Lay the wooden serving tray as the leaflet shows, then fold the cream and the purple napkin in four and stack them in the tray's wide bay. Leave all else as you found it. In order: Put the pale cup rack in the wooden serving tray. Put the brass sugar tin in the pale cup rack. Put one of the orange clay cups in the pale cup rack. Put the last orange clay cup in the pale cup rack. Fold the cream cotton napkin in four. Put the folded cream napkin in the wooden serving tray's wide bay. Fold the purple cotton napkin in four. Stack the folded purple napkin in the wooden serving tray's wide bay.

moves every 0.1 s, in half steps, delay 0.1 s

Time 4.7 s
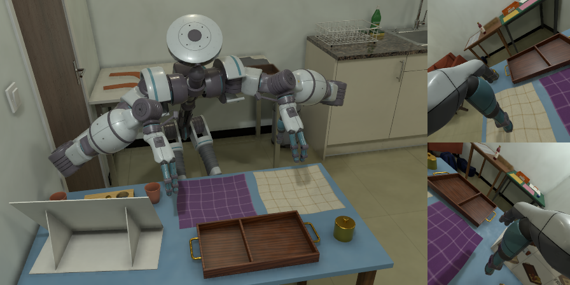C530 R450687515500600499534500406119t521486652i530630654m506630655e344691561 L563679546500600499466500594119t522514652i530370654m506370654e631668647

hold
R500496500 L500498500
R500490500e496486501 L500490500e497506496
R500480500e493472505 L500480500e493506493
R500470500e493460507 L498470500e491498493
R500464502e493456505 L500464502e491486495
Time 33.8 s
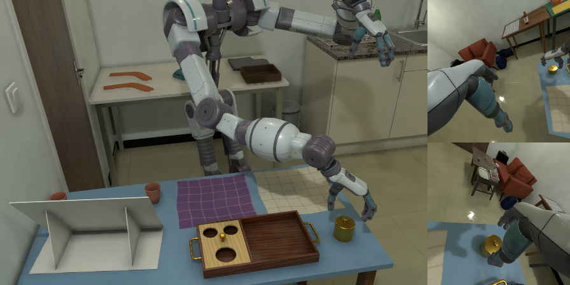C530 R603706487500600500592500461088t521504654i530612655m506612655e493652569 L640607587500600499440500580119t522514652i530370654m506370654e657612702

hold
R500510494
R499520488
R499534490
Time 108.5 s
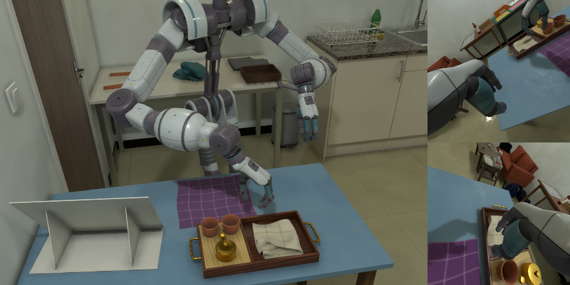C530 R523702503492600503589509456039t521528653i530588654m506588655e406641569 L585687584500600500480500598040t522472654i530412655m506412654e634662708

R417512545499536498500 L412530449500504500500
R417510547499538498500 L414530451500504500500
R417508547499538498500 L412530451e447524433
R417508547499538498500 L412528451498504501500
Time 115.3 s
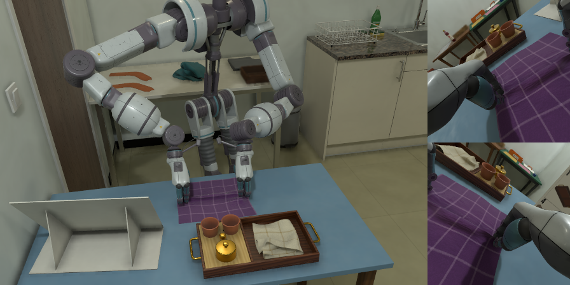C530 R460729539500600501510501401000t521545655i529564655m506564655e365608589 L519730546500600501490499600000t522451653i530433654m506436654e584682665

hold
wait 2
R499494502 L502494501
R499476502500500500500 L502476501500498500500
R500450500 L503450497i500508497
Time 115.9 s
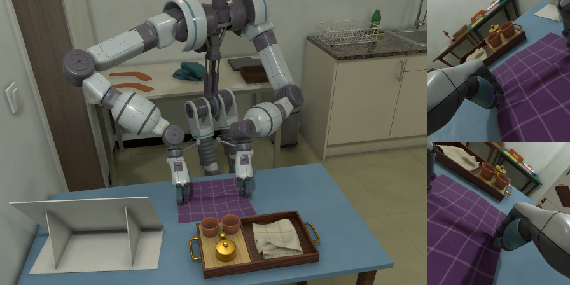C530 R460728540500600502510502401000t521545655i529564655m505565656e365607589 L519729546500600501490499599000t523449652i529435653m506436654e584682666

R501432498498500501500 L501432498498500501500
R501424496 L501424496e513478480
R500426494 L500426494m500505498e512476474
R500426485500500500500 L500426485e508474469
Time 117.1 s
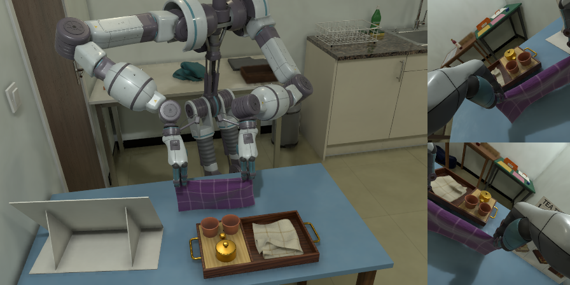C530 R462693518500600500510501401000t521545655i529564655m505565656e368580584 L521694524501600501490500599000t523449652i529435653m506437654e589657640

R504486460 L506486459e517438462
R503494481 L503494479e509466481
L502498493e505488495
hold
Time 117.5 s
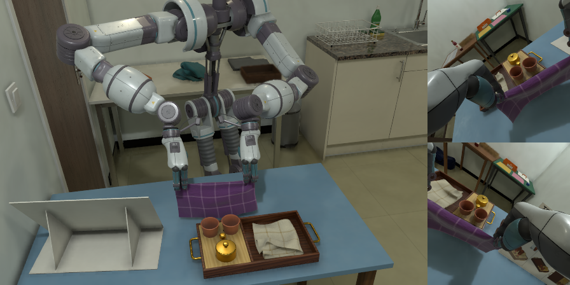C530 R463691512500600500510500401000t521545655i529564655m505565656e367583584 L522692518500600501490500599000t523449652i529435653m506437654e591648635

hold
hold
hold
hold
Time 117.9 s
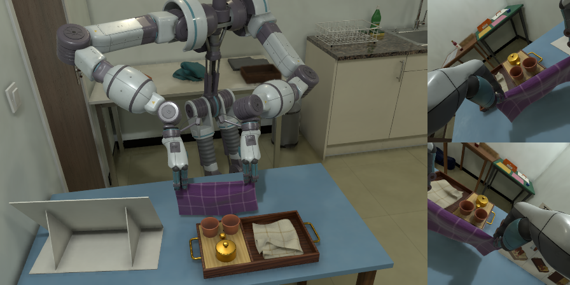C530 R463691512500600500510500401000t521545655i529564655m505565656e367583584 L522692519500600500490500599000t523449652i529435653m506437654e591648635

L500504500
hold
L500502500
hold
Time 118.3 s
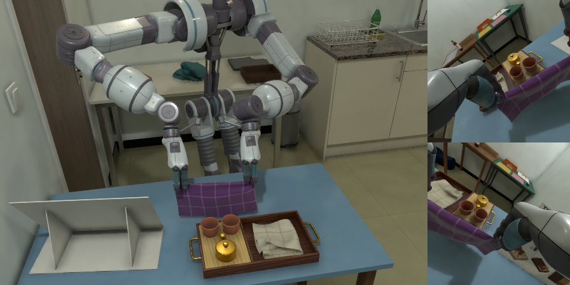C530 R463691512500600500510500401000t521545655i529564655m505565656e367583584 L522692519500600500490500599000t523449652i529435653m506437654e591648635

hold
hold
hold
hold
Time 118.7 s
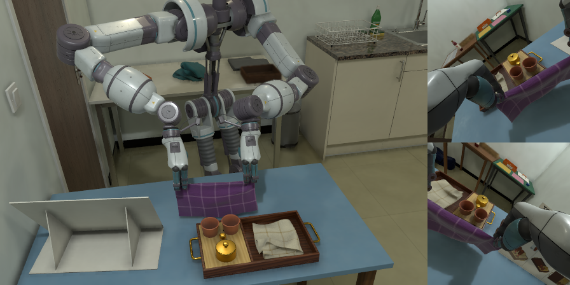C530 R463691512500600500510500401000t521545655i529564655m505565656e367583584 L522692518500600500490500599000t523449652i529435653m506437654e591648635

hold
hold
hold
R498510509 L498510509e513490501
R497520519 L497520519e524484504
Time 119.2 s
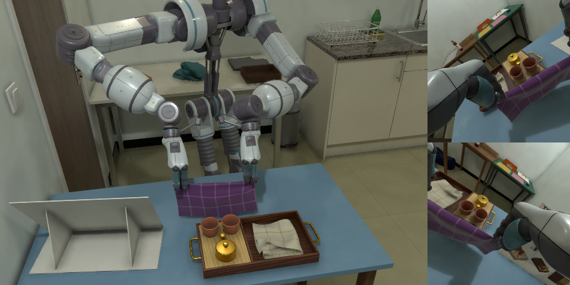C530 R463692513500600500510500401000t521545655i529564655m505565656e367584584 L522693519500600500490500599000t523449652i529435653m506437654e592648635

R497530534498500501500 L499532535498500501500e529500517
R495534545496500499500 L498536546496500501500e527522530
R495532557491500498500 L495534557492500500500e527534540
R494526562489500499500 L494526562487500499500
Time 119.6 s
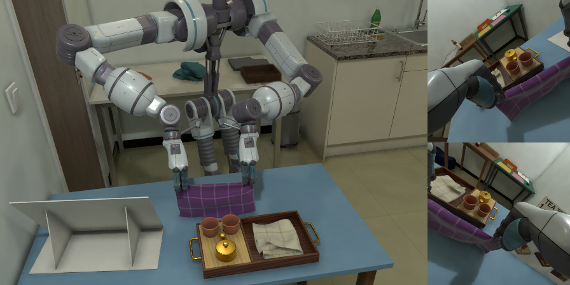C530 R462698521500600497510497401000t521545655i529564655m505565656e367583584 L521699528500600497490503599000t523449652i529435653m506437654e598651641

R494524564487500499500 L492522564485500498500
R494526564485500500500 L492526564487500497500
R492528562483500498500 L494528562485500498500
R492530562481500499500 L493530560483500498500
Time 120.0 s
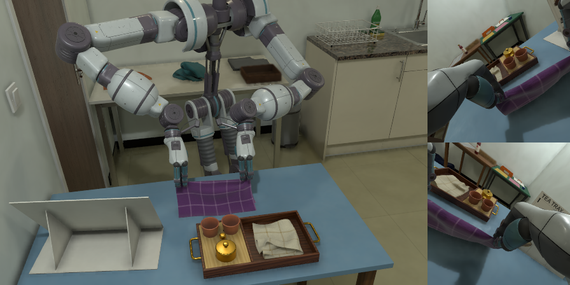C530 R461703534501599486510486402000t521545655i529564655m505565656e367583584 L520704540502599486490514598000t523449652i529435653m506437654e603659652

R494534562481500497500 L491534560481500499500e510556570
R493536560479500497500 L493536560479500497500e507556573
R493540558477500498500 L495540559477500498500e507552573
R494542555475500498500 L494542555474500497500e507546573
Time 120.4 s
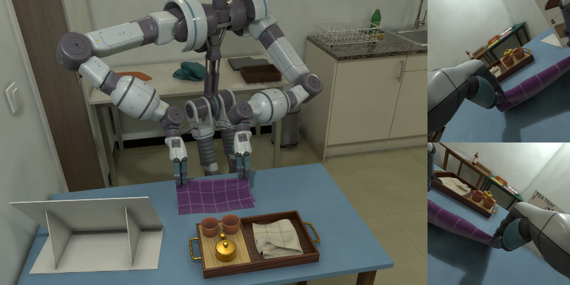C530 R459710545503596471510471405000t521545655i529563655m505564655e365594587 L519711552503596471490529595000t523449652i529435653m506437654e605669666

R494546555475500498500 L494546553474500497500e501548574
R494546553473500499500 L493546552474500497500e497546575
R493550552472502497500 L493550552472500497500e494544576
R495548549472502497500 L496548549472500497500e492540572
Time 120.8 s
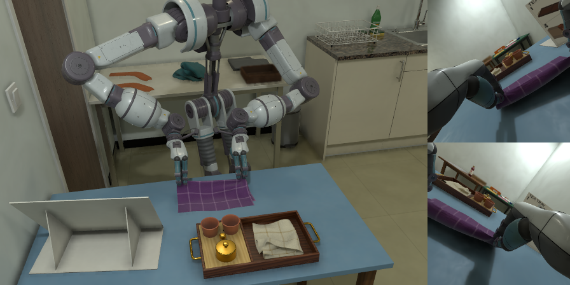C530 R459719555505588454509453412000t521545655i529563655m505564655e363614595 L518720562505588454491547588000t523448652i529435654m506437654e605679681

R494542541479500497500 L496542540477500498500e491532560
R496532530485500500500 L496532530483500498500
R497516513492500500500 L499516513
R499510504496500501500 L499510504
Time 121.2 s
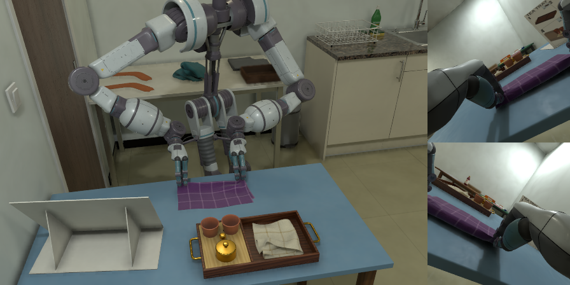C530 R458725562506582443508443418000t521545655i529563655m505564655e362626602 L517726568506582443492557581000t523448652i529435654m506437654e603684691

R500502500
hold
hold
hold
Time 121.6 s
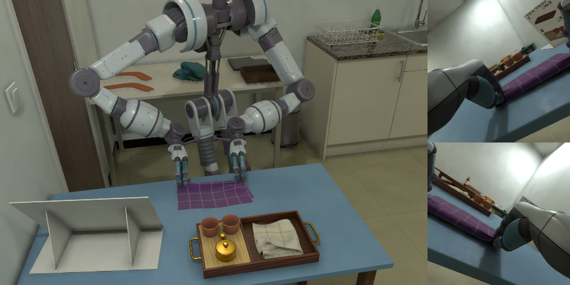C530 R458725561506582443508443419000t521545655i529563655m505564655e362627602 L517726568506582443492557582000t523448652i529435654m506437654e603684691

L502500499
L502498499
hold
hold
hold
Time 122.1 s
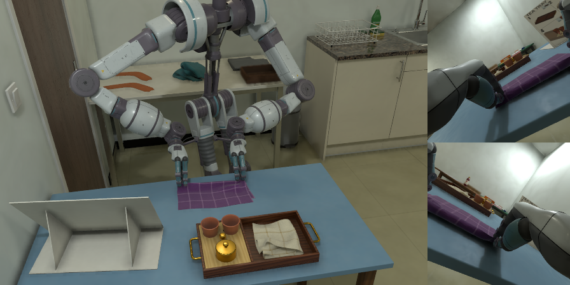C530 R458725562506582443508443418000t521545655i529563655m505564655e362627602 L517726568506582443492557582000t523448652i529435654m506437654e604684691

Rt502520493i500489496m501496497 Lt500490496i500505498m500502498
R501502502t501504497i501507501m501508499 L501500502t499505499i500493500m500490500
Rt501487499i501522501m500523501 Lt499521501i500480501m500477501
R499500502t500480499i500525501m500518500 Lt499527502i500476501m500480500
R499498502t500479501i500522499m500517500 L499500502m500482501
R499498504t500489500i500510498m500509499 L499498504t500510500m500491500
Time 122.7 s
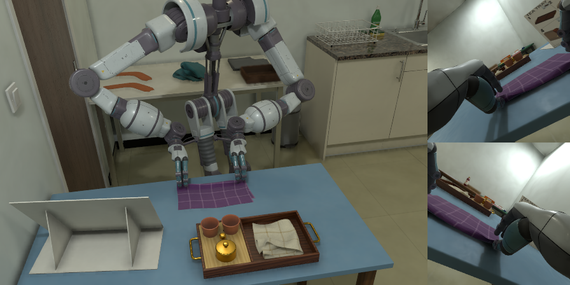C530 R458725562506582443508443418032t521532653i530585656m506584655e362627602 L517726568506582443492557582033t521469653i530414655m506416654e604684691

R500496506 L498496509t500505500
R500492508m500502500 L498494509t500504500
R500484508504500501500 L498486509504500501500t500504500
R498474509508500500500 L501474510509500502500t500501500
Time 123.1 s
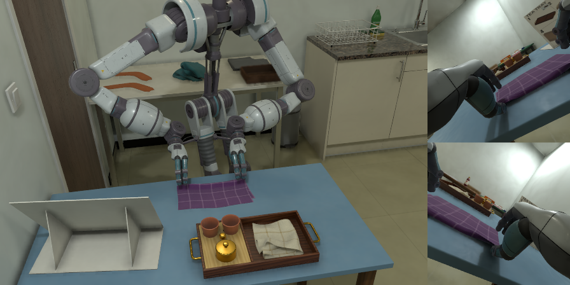C530 R458724563506582443508443418045t521525653i530591654m506591655e362625602 L517725570506582443492557582045t521475653i530409655m506409654e604684692

R498458507517500502500 L502456508517500502500e519480476
R499450504523500502500 L499448504521500503500t500499500e519474464
R502462501517500502500 L498462501517500502500
L500486500
